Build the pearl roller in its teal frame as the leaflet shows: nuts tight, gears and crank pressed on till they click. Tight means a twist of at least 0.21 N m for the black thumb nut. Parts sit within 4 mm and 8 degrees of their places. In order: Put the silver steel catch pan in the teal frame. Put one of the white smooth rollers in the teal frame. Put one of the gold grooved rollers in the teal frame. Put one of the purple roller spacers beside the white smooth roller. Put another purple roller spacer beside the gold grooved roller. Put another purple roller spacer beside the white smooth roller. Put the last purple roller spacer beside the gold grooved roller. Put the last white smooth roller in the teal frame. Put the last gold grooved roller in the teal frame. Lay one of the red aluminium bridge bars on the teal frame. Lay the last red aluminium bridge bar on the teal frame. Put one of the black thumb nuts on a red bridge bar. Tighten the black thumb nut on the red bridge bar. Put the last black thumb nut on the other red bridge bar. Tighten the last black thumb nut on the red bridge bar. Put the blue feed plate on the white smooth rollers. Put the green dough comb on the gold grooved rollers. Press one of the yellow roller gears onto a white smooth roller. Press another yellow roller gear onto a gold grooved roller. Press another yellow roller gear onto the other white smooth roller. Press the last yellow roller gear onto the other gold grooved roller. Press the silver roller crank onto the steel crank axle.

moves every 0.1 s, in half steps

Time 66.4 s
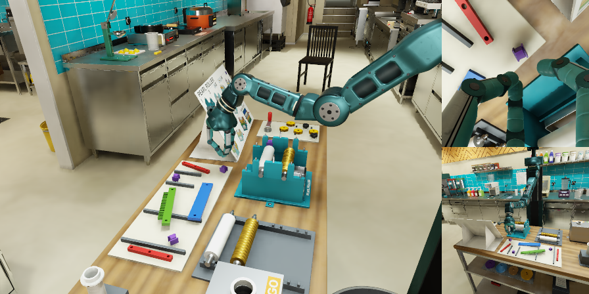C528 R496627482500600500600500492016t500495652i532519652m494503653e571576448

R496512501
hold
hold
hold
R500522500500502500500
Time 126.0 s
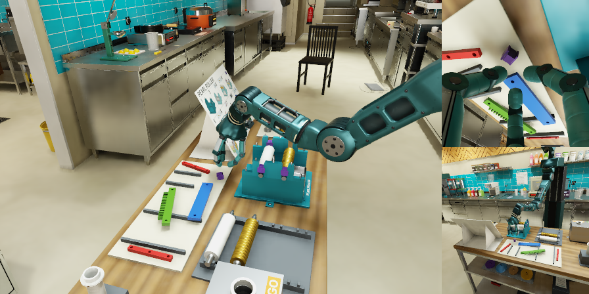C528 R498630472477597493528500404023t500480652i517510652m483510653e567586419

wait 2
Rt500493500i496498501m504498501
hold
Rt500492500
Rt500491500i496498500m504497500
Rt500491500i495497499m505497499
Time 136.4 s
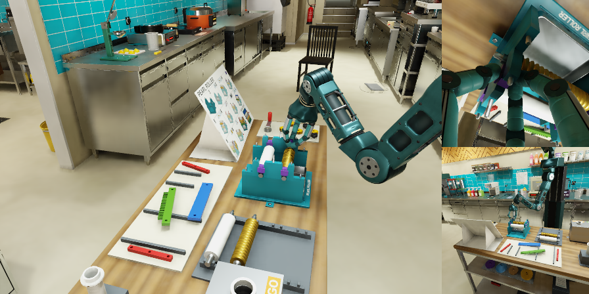C528 R553619480476597505475498403010t500472652i505503653m495503654e592600414

R501508498
hold
hold
Rt500494500
Rt500492500
Rt500493499
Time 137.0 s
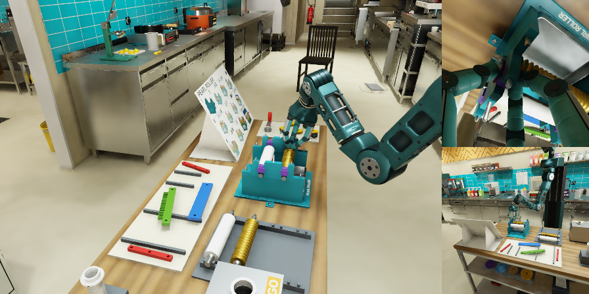C528 R553620480476597504475498403013t500468652i505503653m495503654e593600414

Rt500492499
Rt500497500
Rt500499501
hold
hold
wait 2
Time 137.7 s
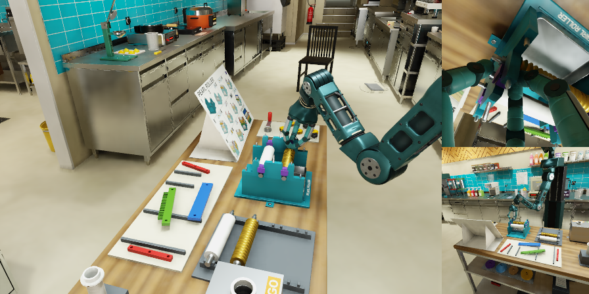C528 R554620480476597504475498403016t500463652i505503653m495503654e593600414

R498480499t500511500i510506498m491505498
R500458497t500505500i523514499m477514499
R507436503503506500500t500498500i528516500m472516500
R519428518504514498500t500489500i525515501m474515501
R540436542505524497500t500491500
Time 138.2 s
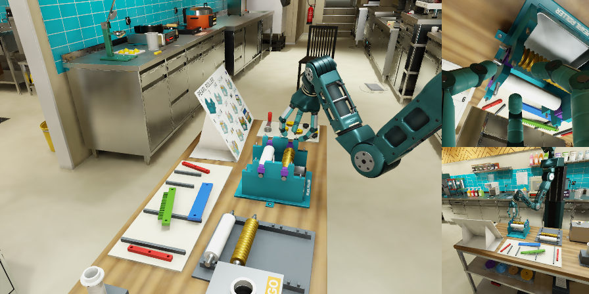C528 R555609481477597508470500405052t500464652i529517652m471517653e590597419

R560452566507530495500
R573464579508534493500
R576472578509532492500
R572478570511530493500i499500500m501500500
R562480560509526495500
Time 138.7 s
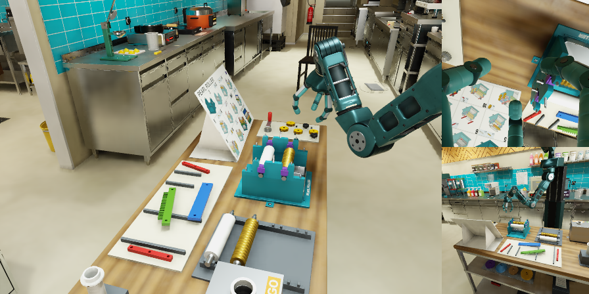C528 R573599500485597520445509417066t500459652i536521652m464521653e591591431

R548484546507520495500
R537488534505514497500
R521494519504508498500
hold
hold
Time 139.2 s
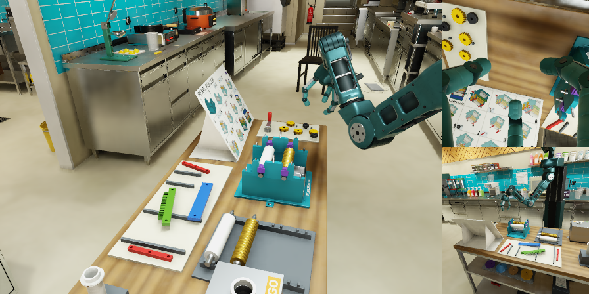C528 R582597508490596525437513424065t500459652i535520652m465520653e593588435

hold
hold
B499500501
B493500508
B481500522
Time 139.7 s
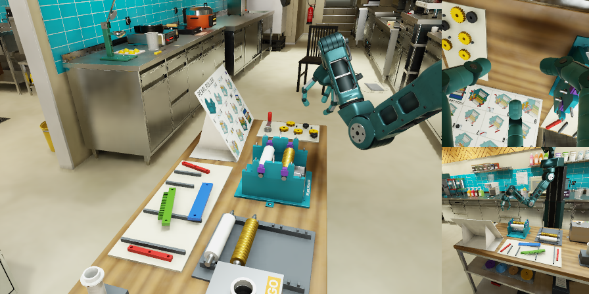C528 R581597508490596525437513424065t500459652i535520652m465520653e593588433

R501498496 B467499536
B455499545
R507494490 B446498555
R506496494 B441498563
R500500500500500500500 B439497567
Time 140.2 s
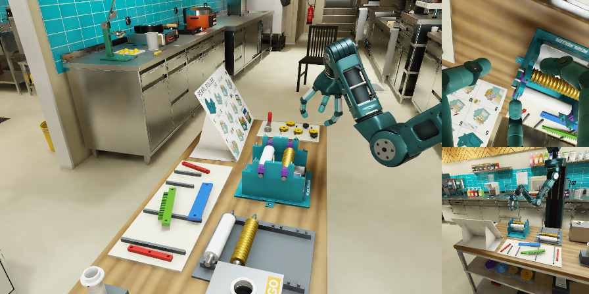C528 R573596480485596523454513412065t500459652i535520652m465520653e600588411

B441498566
B447498561
R501500502 B456499552
B467500539
B480500523
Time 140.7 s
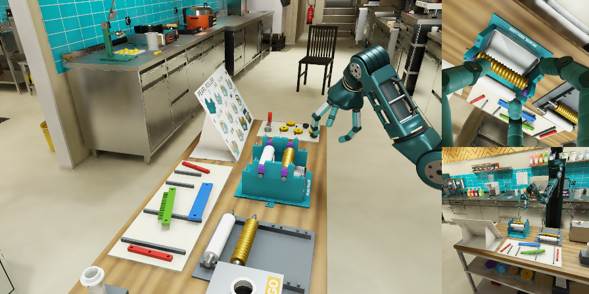C528 R574596452481596519473514405065t500459652i535520652m465520653e613588390

R495504507 B495501511
R495504507 B510501514
R493504504 B524501529
B536502548
R489504496 B546504563
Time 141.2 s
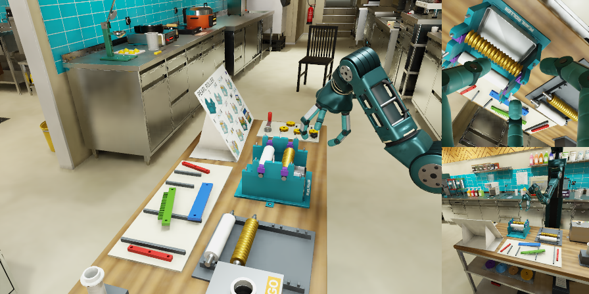C528 R559596446479596517480513403065t500459652i535520652m465520653e604588387

B554504571
B558505572
R498500499 B559505572
B556505569
B551504560
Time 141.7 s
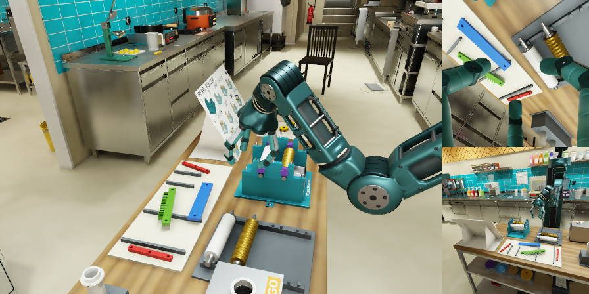C528 R506597417476596511507513401065t500459652i535520652m465520653e566588372

B542503549
B531502536
B518501520
R508496506
hold
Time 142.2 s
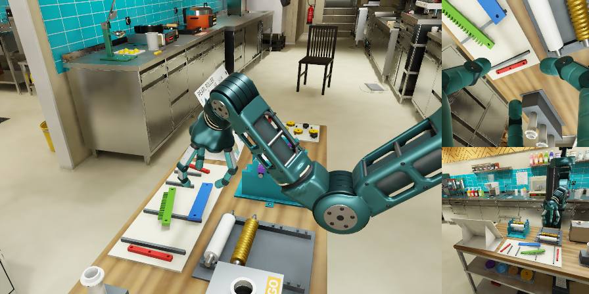C528 R485597400475596509518514403065t500459652i535520652m465520653e549588363

hold
hold
hold
R496502498
hold
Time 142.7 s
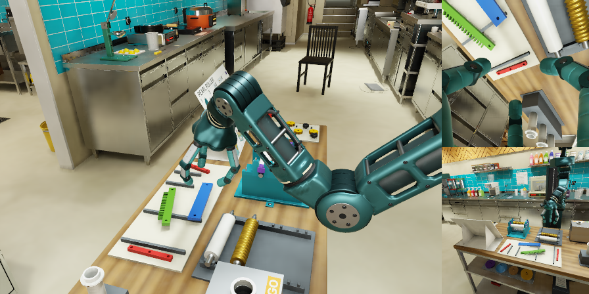C528 R486597401475596509518513403065t500459652i535520652m465520653e550588363

hold
R508520500496500492500
R514546498494502482500
R518568498491502474500
R520574496491502470500
